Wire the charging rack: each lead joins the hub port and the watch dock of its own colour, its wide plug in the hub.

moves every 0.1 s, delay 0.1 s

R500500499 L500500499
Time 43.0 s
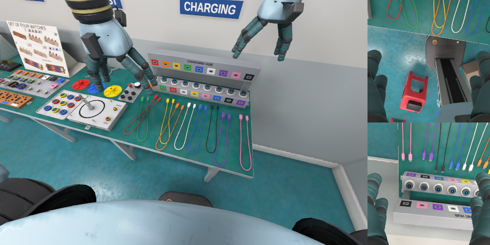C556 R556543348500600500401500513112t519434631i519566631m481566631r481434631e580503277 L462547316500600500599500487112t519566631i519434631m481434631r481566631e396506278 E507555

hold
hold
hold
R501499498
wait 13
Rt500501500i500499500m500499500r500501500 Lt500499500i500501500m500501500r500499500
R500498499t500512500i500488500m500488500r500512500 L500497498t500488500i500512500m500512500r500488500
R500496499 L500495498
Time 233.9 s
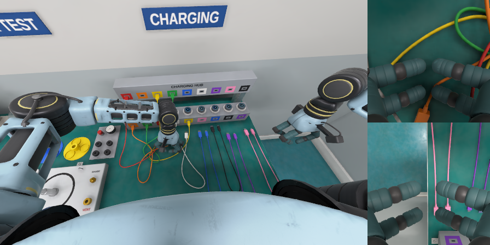C558 R593599296502598480400500490014t519485609i519515609m481515609r481485609e624545238 L481634302494597476403500523005t519511609i519489609m481489609r481511609e415558295 E494557

hold
hold
hold
hold
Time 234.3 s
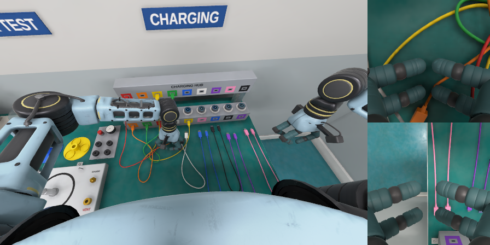C558 R593599296502598480400500490014t519485609i519515609m481515609r481485609e624545238 L482634304494597476403500523005t519511609i519489609m481489609r481511609e415558296 E494557

L498501501500505500500
L497502501500510500500t500495500i500505500m500505500r500496501
L497502501500510500500r500495500
Lt500495500m500505500r500495500
L500502500t500495500i500505500m500505500r500501500
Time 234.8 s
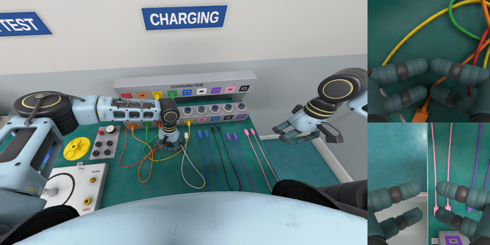C558 R593599296502598480400500490014t519485609i519515609m481515609r481485609e625545238 L481634304492597477405500531000t519507609i519493609m481492609r481508609e416558296 E494557

Lt500495500i500505500m500505500
Lt500494500i500505500m500505500
Lt500495499i500506499m500505500
Lt500495495i500508494m500505496r500494497
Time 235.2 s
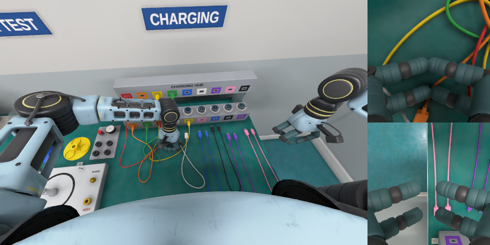C558 R593599296502598480400500490014t519485609i519515609m481515609r481485609e624545238 L481634304492597477405500532000t519504612i519493612m481497609r481510608e416558296 E494557

Lt500490489i500516485m500512489r500486490
L498499497t500485484i500522476m500517481r500480483
L498497494500502500500t500484484i500523475m500519479r500479481
L497496490500506500500i500522476m500518480r500480482
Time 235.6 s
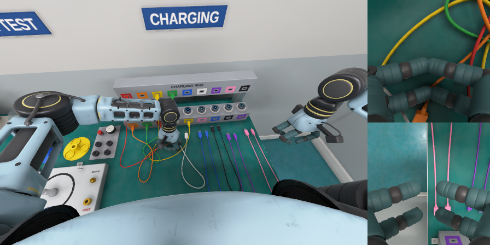C558 R593599296502598480400500490014t519485609i519515609m481515609r481485609e624545237 L481634303492597477406500533000t519503609i519494610m481498608r481508608e415557295 E494557

L495497487500510500500t500485486
L493498485499514500500e497494500
L492499484499517500500
L492499484500516500500
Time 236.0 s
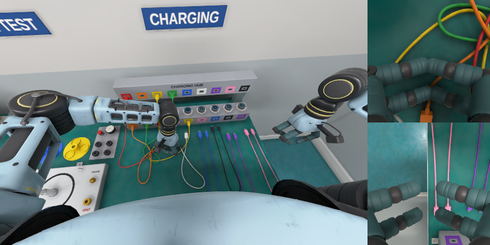C558 R593599296502598480400500490014t519485609i519515609m481515609r481485609e624545237 L479633299488597478411500547000t519503609i519494610m481498608r481507608e414556295 E494557

L493499485500514500500
L494501486500509500500
L496502488500505500500
L498502491500502500500
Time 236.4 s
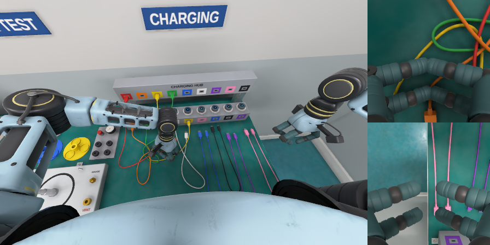C558 R593599296502598480400500490014t519485609i519515609m481515609r481485609e624545237 L477634294486597480418500558000t519503609i519494610m481498608r481507608e413555295 E494557

hold
hold
hold
hold
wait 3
